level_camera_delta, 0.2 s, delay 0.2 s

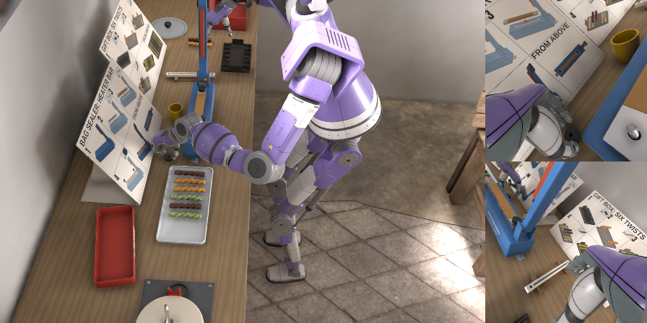R -63 1114 1697, 0 100 0, -89 0 -45, 96, tips 15 -12 123, 21 106 124, 4 106 125, -13 107 122. L -214 1246 1175, 0 100 -1, 89 0 -46, 31, tips 15 -24 125, 24 -69 125, 6 -69 126, -10 -40 66. Base. Camera 2032, 3 74 68, 100 -4 0

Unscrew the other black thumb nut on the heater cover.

R500500500 L508420506500495500501t500500500i500500500m500500500r500500500 B500500500
